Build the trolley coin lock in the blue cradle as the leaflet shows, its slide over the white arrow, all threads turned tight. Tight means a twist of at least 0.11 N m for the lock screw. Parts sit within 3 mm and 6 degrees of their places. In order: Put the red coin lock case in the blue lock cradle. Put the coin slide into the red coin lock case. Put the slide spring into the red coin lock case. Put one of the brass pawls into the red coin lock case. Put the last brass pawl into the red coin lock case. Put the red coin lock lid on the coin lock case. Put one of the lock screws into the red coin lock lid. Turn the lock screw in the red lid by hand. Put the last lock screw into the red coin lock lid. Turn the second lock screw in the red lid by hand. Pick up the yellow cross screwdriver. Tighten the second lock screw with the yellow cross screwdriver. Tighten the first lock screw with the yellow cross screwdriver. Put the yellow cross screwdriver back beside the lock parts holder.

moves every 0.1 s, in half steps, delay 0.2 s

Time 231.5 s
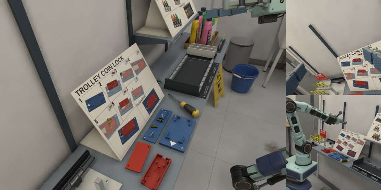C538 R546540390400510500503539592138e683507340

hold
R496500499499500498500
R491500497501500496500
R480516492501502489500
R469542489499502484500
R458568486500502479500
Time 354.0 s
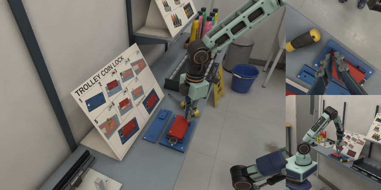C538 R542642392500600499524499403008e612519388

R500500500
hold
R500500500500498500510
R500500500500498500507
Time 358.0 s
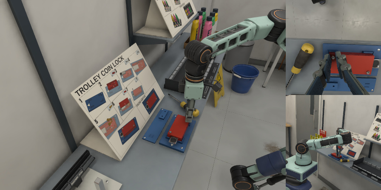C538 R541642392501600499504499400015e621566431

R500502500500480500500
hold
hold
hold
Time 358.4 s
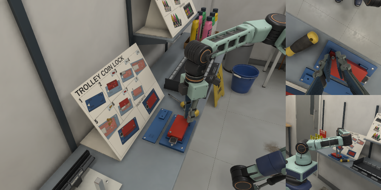C538 R542642392501600499531499405015e621569431

R500502500500500500485
hold
hold
hold
hold
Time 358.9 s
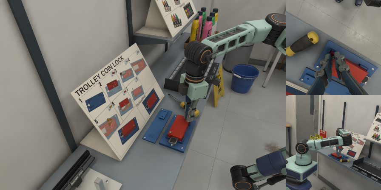C538 R542642393500600499531499405008e621569431

hold
R500500500500508500500
R500500500500544500500
R500500500500584500500
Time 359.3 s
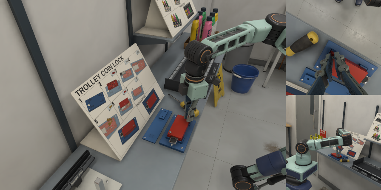C538 R542642393500600499529499404008e621568431

R500500500499600498500e500480494
R500500500499606498500
R500500500500606500500
R500500500500606500500e501474491
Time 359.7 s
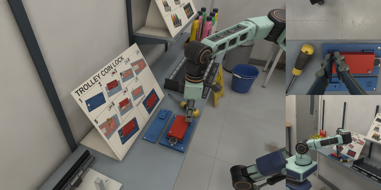C538 R542642392501600499460499408008e621563430

R500500500499604498500
R500500500499606498500
R500500500500604500500e503472489
R500500500502604499500
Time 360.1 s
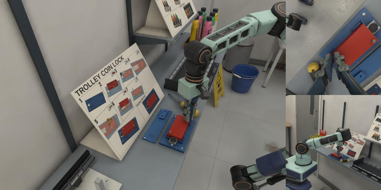C538 R541642392501600499406500465007e621557427

R500500500500604500500
R500500500500606500500e500470485
R500500500499606498500
R500500500499604498500
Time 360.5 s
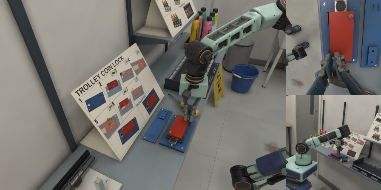C538 R541642392500600499410500543007e621550424

R500500500499606498500
R502500499500606500500e497468478
R502500499500606500500
R502500499499606498500
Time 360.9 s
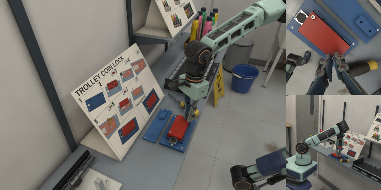C538 R541642392500600499468501595007e620542419

R502500499499604498500
R502500499499606498500
R502500499499606498500e492472469
R502500499499606498500
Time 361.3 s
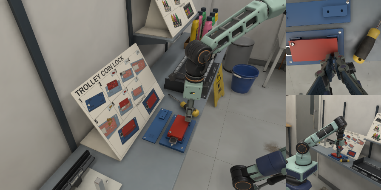C538 R542642392500600499545501589007e619535413

R502500499499604498500
R502500499501602497500
R502500499499604498500e490476468
R502500499499606498500
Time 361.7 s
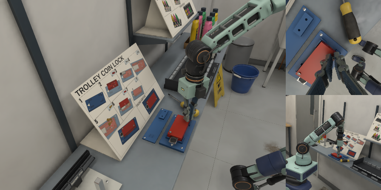C538 R542642392501600499596500530007e617528405

R500500500499602498500
R500500500499602498500
R500500500499606498500
R500500500501604497500e490484470
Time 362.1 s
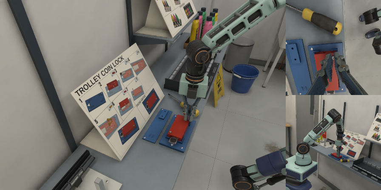C538 R542642392500600499588499452007e615523397

R500500500502606499500
R500500500500598500500
R500500500500560500500
R500500500500520500500
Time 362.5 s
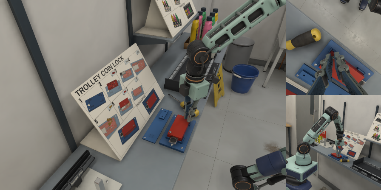C538 R542642392500600499528499404007e612520390

hold
hold
R500500500500500500510
R500500500500500500507
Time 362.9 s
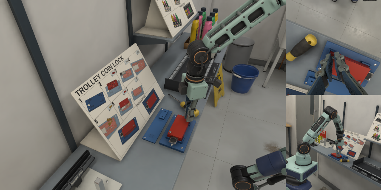C538 R542642392500600499520499402007e612519389

hold
hold
R501500502500476500500
R501500502500436500500
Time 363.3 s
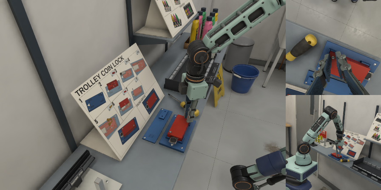C538 R542642392500600499519499402015e612519389

R500500500500408500500
R498500501500398500500e510518537
R497500499500400500500
R500500500500400500500
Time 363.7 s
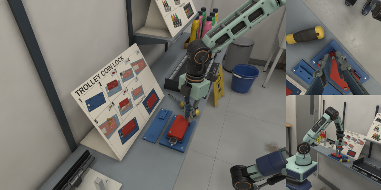C538 R542642392501600499572499430015e614522395

R502500499500400500500
R500500500499400503500e512524538
R500500500500398500500
R500500500500400500500
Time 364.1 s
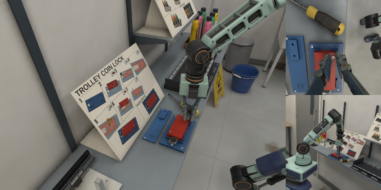C538 R542642392501600499600499501015e616526402

R499502498500400500500
R500502500500400500500e510532539
R500500500498400501500
R500500500498398501500
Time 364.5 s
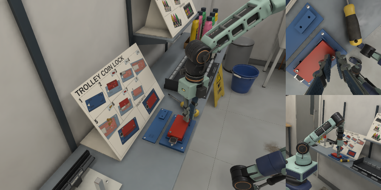C538 R542642392501600499572500569015e618532410

R500502500501400502500
R500502500501400502500
R500502500500400500500
R500502500500400500500e503538528
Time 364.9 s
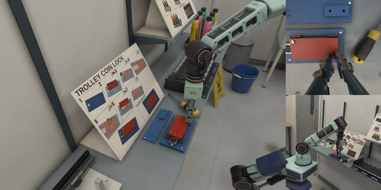C538 R542642392500600499503501600015e620539416

R499504498498422501500
R500504500498464501500
hold
hold
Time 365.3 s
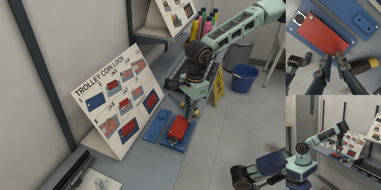C538 R542642393500600499451501587014e621545421

R497502499
R497502499500502500486
R497502499
hold
hold
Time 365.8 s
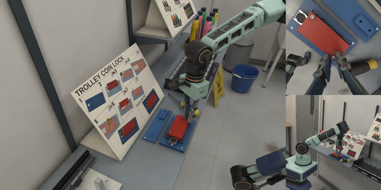C538 R541642393500600499451501587012e620545421

hold
hold
R500500500500508500500
R500500500500544500500
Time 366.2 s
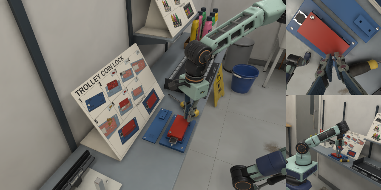C538 R541642392500600499451501587007e620545421

R500500500500582500500
R500500500499598498500e495472477
R500500500499602498500
R500500500500602500500
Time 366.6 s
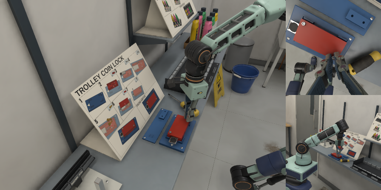C538 R541642392500600499491501600007e620540417

R499500498502602499500
R499500498499602498500e491472471
R500500500500602500500
R500500500500602500500
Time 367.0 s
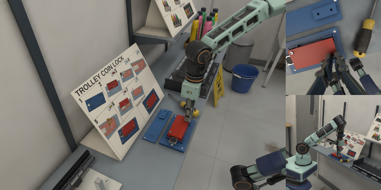C538 R542642392501600499564500577007e618532410

R500500500500596500500
R498500501500558500500
hold
R498500501500502500500
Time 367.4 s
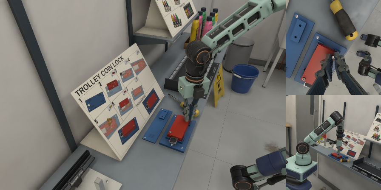C538 R542642392500600499599500516007e616527404

hold
R500500500500508500500
R500500500500546500500e496494489
R500500500499586498500
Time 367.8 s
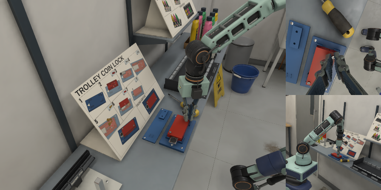C538 R541642392500600499599500512007e616527403

R500500500499604498500
R499500498500598500500
R500500500500562500500
R500500500500522500500
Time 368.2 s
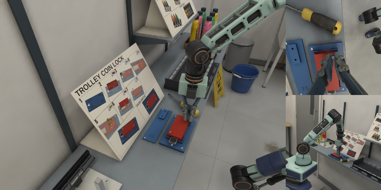C538 R541642392501600499587499451008e614523397

hold
hold
R500500500500500500510
R500500500500500500508
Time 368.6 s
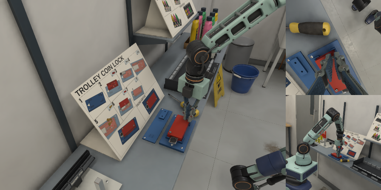C538 R542642392501600499577499436008e614522396

hold
hold
R500502500500492500500
R500502500500456500500
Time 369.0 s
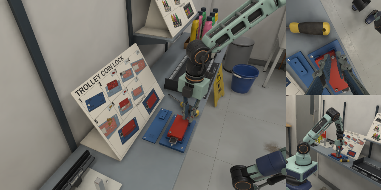C538 R542642392500600499577499436016e614522396

R500500500500420500500e508518531
R500500500500404500500
R500500500500400500500
R500500500500400500500
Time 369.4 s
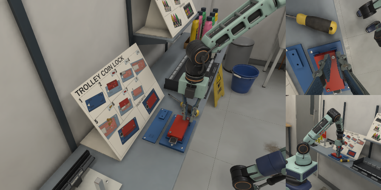C538 R541642392501600499596499472016e615525401

R500500500501400502500e512526536
R502498499501400502500
R502498499500400500500
R499498498500400500500
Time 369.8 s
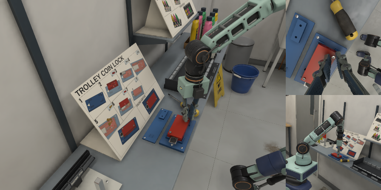C538 R542642392500600499588500547016e618531408

R498500501500400500500e507534536
R500500500500398500500
R500500500498400501500
R500500500500398500500
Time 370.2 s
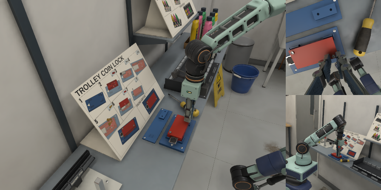C538 R542641392501600500532500595016e619537415

R500498500500400500500
R499498498500398500500e506536525
R500500500500400500500
R503500501500400500500
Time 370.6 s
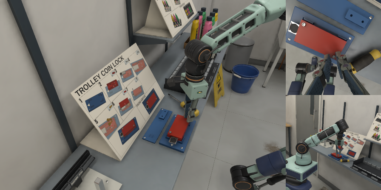C538 R541641392501600499456501590016e620545421

R500498500501406502500
R500492500503434501500
R503484501505468503509e505500503
R506482504510478505500e513490500
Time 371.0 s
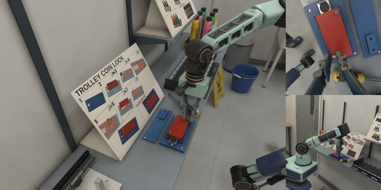C538 R542641392500600500408500540016e621549424

R509486514514476506518
R511490520516472505500
R511494522516470505526
R514496523518470505500
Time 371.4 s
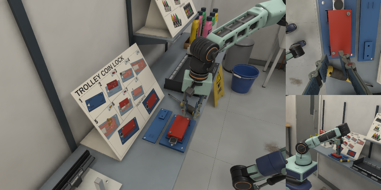C538 R543637394496600508402494520034e625546424

R514498525518470505500
R512498525520470504500
R512498525520470502500
R514498525521470500500e520490498
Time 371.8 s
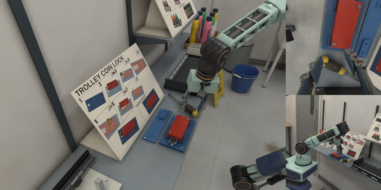C538 R546636400488597520401489496060e630543423

R514498525521472500500e519492500
R512500524521472500500
R512502524521472500500
R509508522520474498500
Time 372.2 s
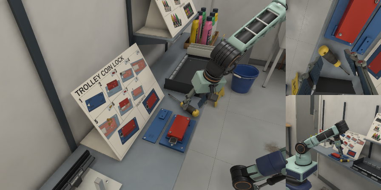C538 R548636405482593532404491472060e635540422

R505512517518478496500
R503512510516482497500
R501510504510488499500
R500506500506494500500
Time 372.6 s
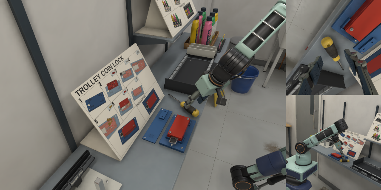C538 R550638409476588541411498454060e635538421

hold
R500500500500500500500
hold
R501502502
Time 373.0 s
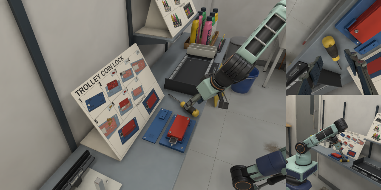C538 R550639410475586544413500450060e635538421

R497508505500496500500
R497516509499494498500e504516511
R497522511499494498500
R497526509500496500500
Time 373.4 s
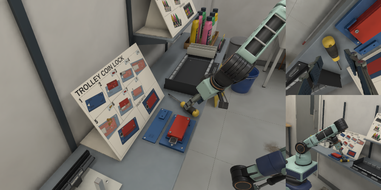C538 R550640410474587543414500448060e635540422

R496526508
R496524508500498500500
R496524508
R497520505
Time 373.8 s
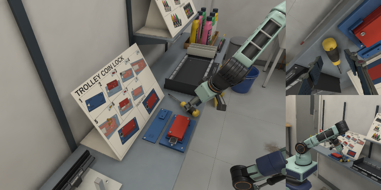C538 R549646412473587542416500446060e634543424

R499514503
hold
hold
R500500500500500500460
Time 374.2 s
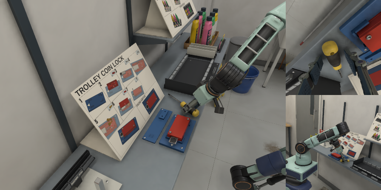C538 R549649414473587542416500446060e632545425

R500500500500500500460
R500500500500500500460
R500500500500500500460
R500500500500500500460
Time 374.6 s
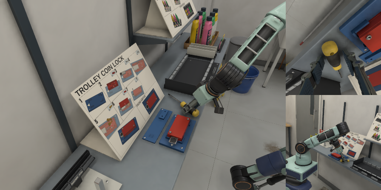C538 R549649414473587542416500446040e632545425

hold
hold
hold
R500498500e504504505
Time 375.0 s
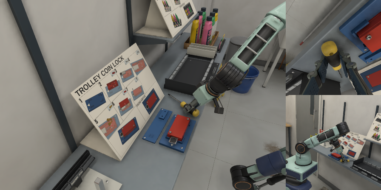C538 R549649414473587542416500446032e632545425

R499486498498500501500e511498503
R497470497494502502500e520488498
R488456489485506505500e526486496
R479450480477510505500e527492500
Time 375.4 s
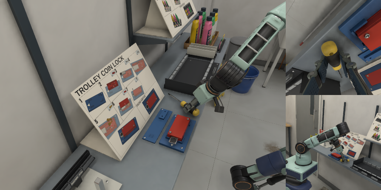C538 R548646413473588540416499446032e635544425

R471448469470512505500e518502505
R468454464468512506500
R465454463466514507500
R469458464466514505500
